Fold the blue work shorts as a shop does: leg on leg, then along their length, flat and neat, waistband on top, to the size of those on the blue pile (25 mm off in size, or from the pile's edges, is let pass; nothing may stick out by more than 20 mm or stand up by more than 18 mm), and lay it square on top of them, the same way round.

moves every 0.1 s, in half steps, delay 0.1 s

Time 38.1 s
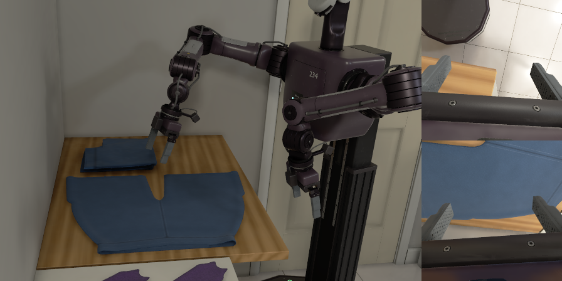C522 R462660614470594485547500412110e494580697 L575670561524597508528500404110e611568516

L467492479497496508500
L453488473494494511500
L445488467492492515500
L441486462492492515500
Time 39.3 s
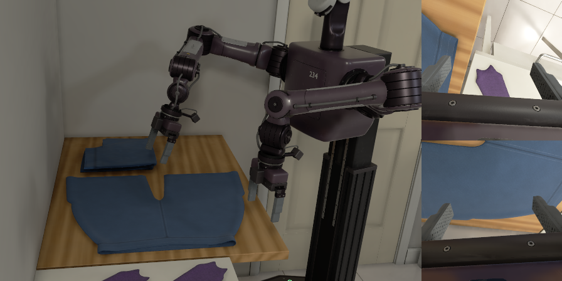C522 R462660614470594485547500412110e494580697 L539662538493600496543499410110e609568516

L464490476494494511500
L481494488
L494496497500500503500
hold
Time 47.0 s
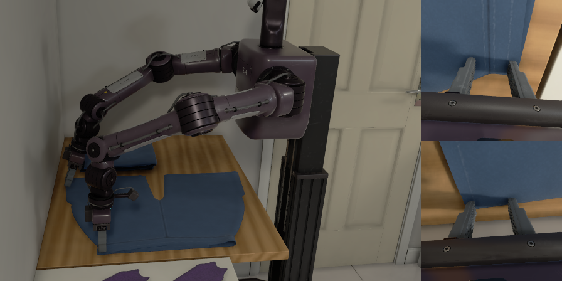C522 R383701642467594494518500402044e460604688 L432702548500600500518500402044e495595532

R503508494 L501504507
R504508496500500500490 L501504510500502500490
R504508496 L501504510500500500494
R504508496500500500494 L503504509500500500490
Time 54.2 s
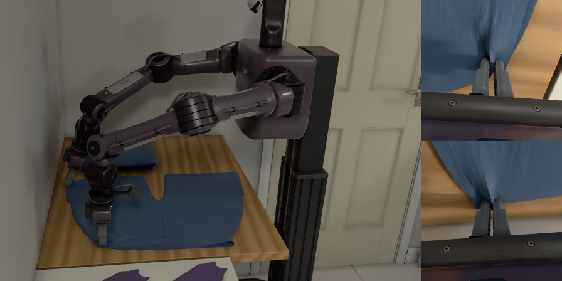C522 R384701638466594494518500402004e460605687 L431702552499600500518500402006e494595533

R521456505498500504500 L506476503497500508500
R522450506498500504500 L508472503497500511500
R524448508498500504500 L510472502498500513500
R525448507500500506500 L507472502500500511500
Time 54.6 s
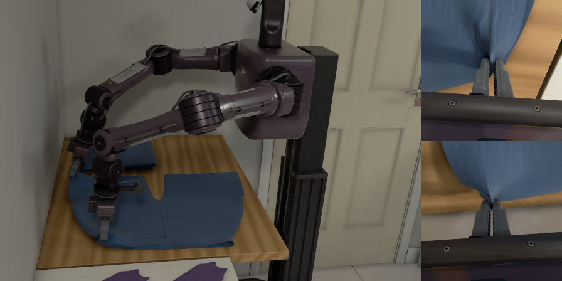C522 R389690639463592493518500402004e460598698 L432696552490600498518500402006e499591527

R528450507500500506500e502470528 L507472502498500510500
R531450507498500504500 L510472502497500511500
R532450508498500504500 L511472503497500514500
R535450508498500507500 L511472503497500514500
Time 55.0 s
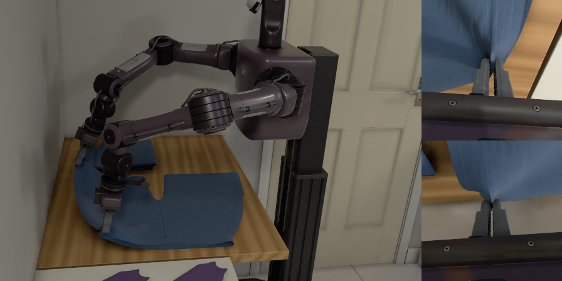C522 R394680640459591492518500402004e461592704 L434691553483598497518500402006e503589523

R538452508500500508500 L513470502497500514500
R541454509500500508500 L514472503498500515500e525484483
R541454509497500508500 L514474503498500515500e523488484
R542458510497500508500 L515474502497500514500
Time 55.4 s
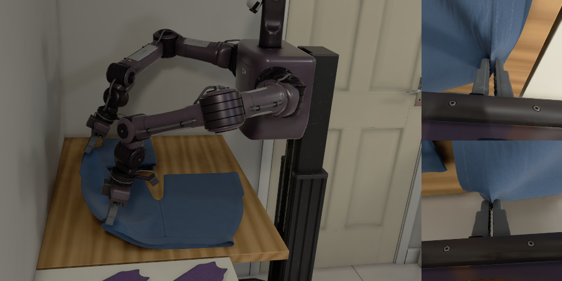C522 R403668642453588491518500402004e464587714 L436684553470595495518500402006e511586516

R541460511498500507500 L514474503497500514500
R541462509498500507500 L514478503497500514500
R541466509500500506500e509482516 L514480503497500511500
R538472508500500506500 L514480503497500511500
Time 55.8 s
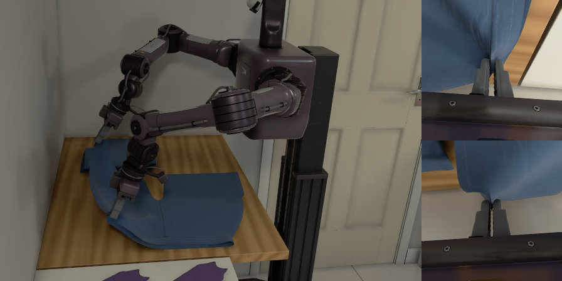C522 R411661643448585490519499402004e467584719 L439680554462592493518500402006e516585513

R535474508500500506500 L514480503497500511500
R534478507500502506500 L513484502498500510500
R528480507498502504500 L510488502498500507500
R517490503 L507494502
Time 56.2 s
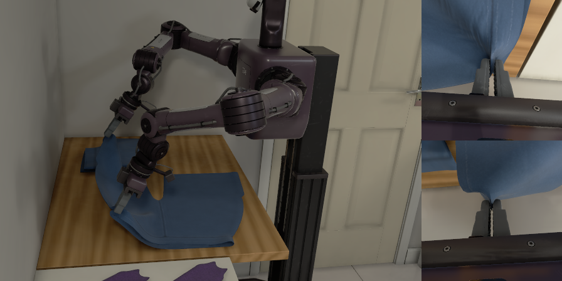C522 R419656645445583490518500402004e469581723 L441676554455589492518500402006e521585511

R506496503
hold
hold
hold
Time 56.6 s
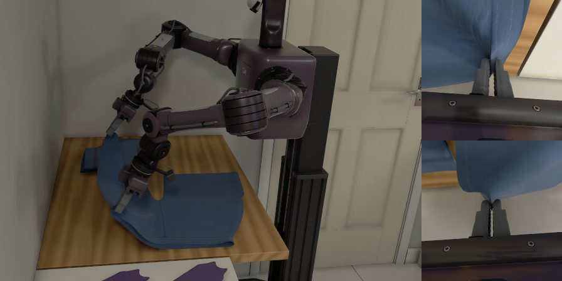C522 R419655645445583490518499402004e470581724 L442676554454589492518500402006e521585510

hold
hold
hold
hold
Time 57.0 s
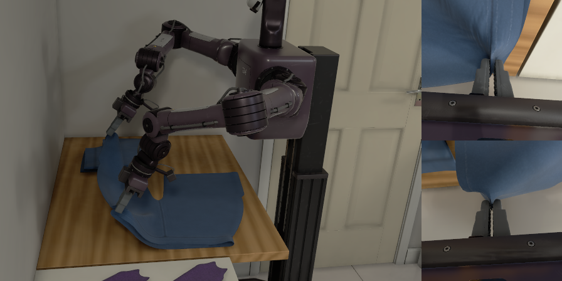C522 R420655645445583490518499402004e470581724 L442676554454589492518500402006e521585510

hold
hold
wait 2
B497500500
B488500500
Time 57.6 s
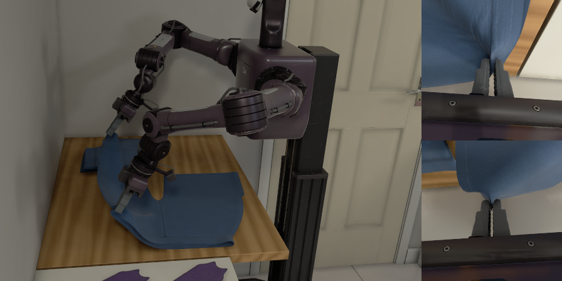C522 R420655645445583490518499402004e470581724 L442676554454589492518500402006e521585510

L504496502 B476500500
B463500500
L511492503500500503500 B452500500
B444500500
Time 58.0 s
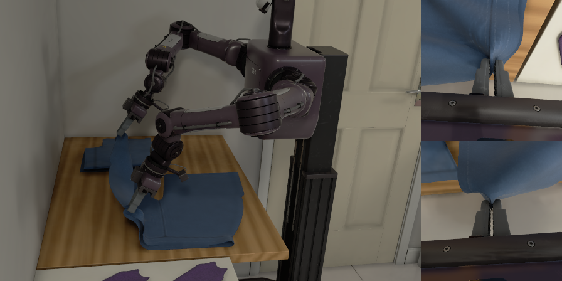C522 R431655647445583490518499402004e479581726 L453676556455589492518500402006e531585512

B440500500
L499500499 B438500500
B438500500
B442500500
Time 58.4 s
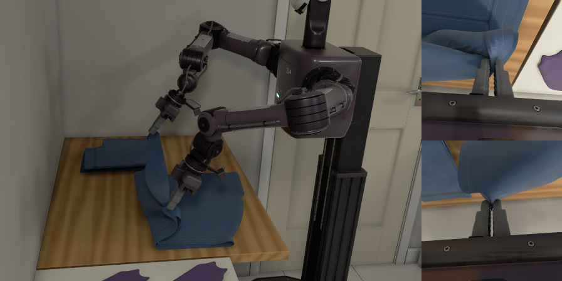C522 R458655652444583490518500402004e505581730 L481676561454588492518500402006e557585516

B448500501
B456500501
B466500500
B479500500
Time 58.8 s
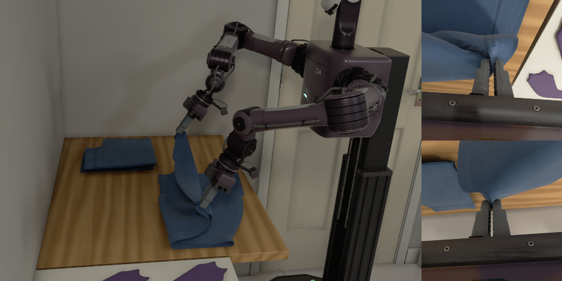C522 R480655656444582489518500402004e527581734 L503676565454588492518500402006e580585521

B491500500
hold
hold
hold
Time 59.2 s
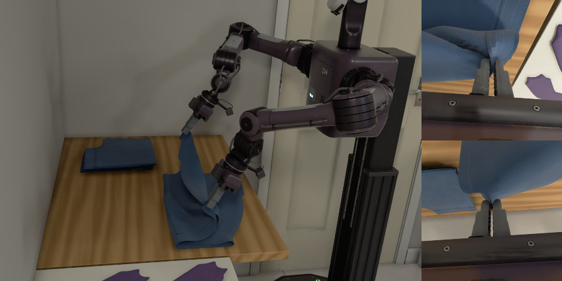C522 R483655657445583489518499402004e533581735 L505676566454588492518500402006e585585522

hold
hold
hold
hold
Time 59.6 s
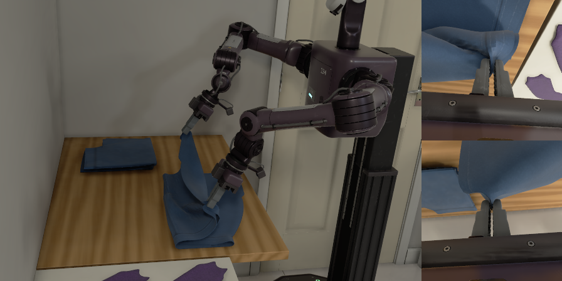C522 R484655657444582489518499402004e533581735 L506676566454588492518500402006e586585522

hold
hold
hold
hold
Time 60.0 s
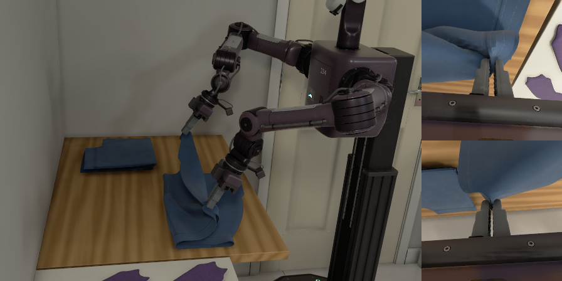C522 R483655657445583489518499402004e533581735 L506676566454588492518500402006e586585522

hold
hold
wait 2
R508502503498498507500 L504498502500500506500
R515504505497496511500 L507500502497500511500
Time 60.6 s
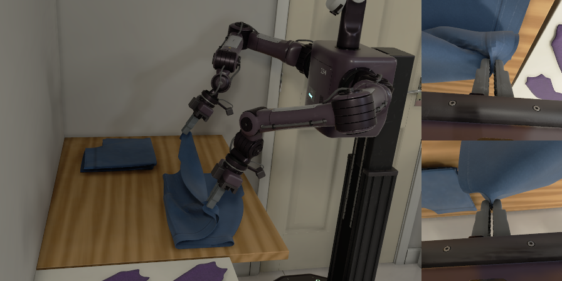C522 R483655657445583489518499402004e533581735 L506676566454588492518500402006e586585522

R522508506495494515500 L508500500497500514500
R525508507494492517500 L507498502497500517500
R527510508494490520500 L508500503495500518500
R528512507495490521500 L507502502496500520500
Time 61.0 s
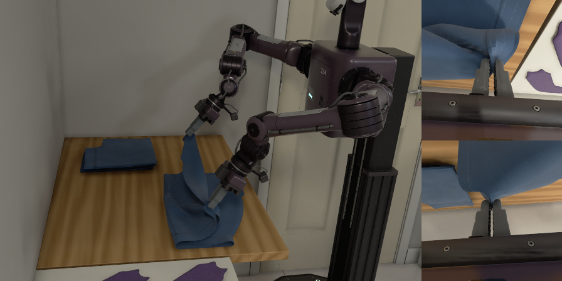C522 R487657658437576484523499403004e536584741 L507676566445583490518500402006e590587520

R531516507494490522500 L507502502496500523500
R531516504492490524500 L510500502496500523500
R528512504492490521500 L507498502496500520500e526520490
R524508505494492517500 L507500502497500517500
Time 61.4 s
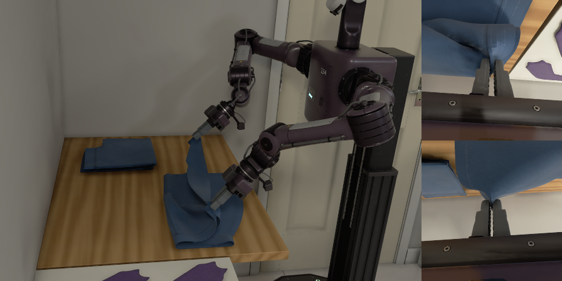C522 R493660659426563476530499405004e543590750 L508677566433573488518500402006e596591517

R521508505494492514500 L504500502497500514500e520522495
R521510502494492514500 L504500502497500514500
R520506501495494515500e501516501 L506500500497500514500e517518498
R518506502495494515500e489520488 L504500502498500515500
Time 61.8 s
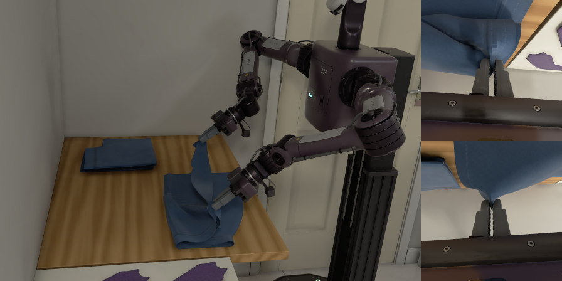C522 R499663659421553469536499407004e549593756 L509677567424564486518500402006e602596516

R520508506495494515500e481522482 L506500500498500515500e506518503
R522510509494494517500e477534475 L504498502498500518500
R529516508492494518500e484556477 L506498500496500523500e490534504
R534520510491492519500e496568484 L506500500495500527500
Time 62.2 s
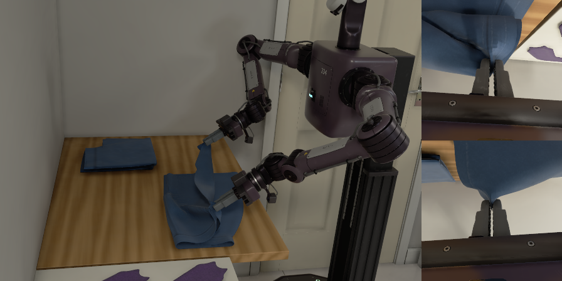C522 R503666660418545464540500408004e546598754 L510677567418556485518500402006e602599516

R534520510491492519500e509566495 L508500500495500527500e473546515
R534520510491494517500e516558499 L506498500493500525500e477550516
R532520508491494517500e520552501 L506500500495498524500e482552516
R531520507492494515500e523546504 L504498499496498523500
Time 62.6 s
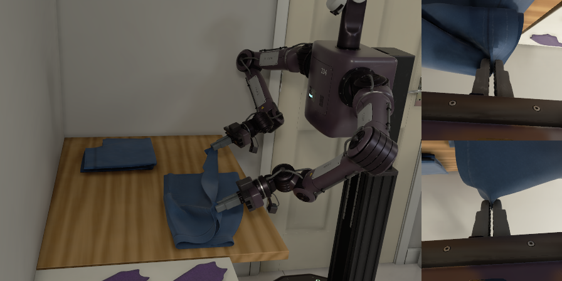C522 R510671662415531457545500411004e547612752 L511678567409539484517500401006e598608518

R528518507492494512500e524538505 L504498499495498521500e487542515
R525516507494494511500e520530504 L504498502496500520500
R523516504495494510500e515524502 L506500500498500515500
R514510503 L504500499498498510500e500518506
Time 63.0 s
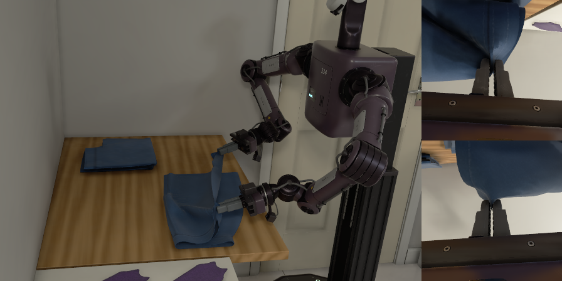C522 R516675664415520452549500413004e552621753 L512678567405525483517500402006e596618522

R507502502
R503498500499500501500
hold
hold
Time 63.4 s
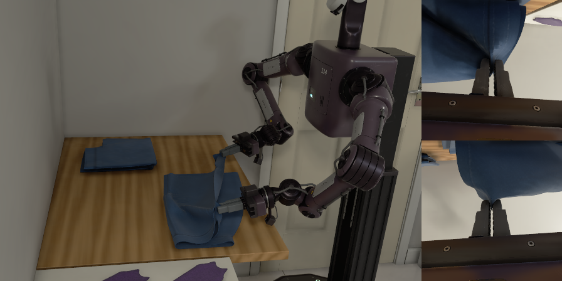C522 R518676664415517450551500414004e554623752 L512679567404520482518500402006e596620523

hold
hold
hold
L501496499
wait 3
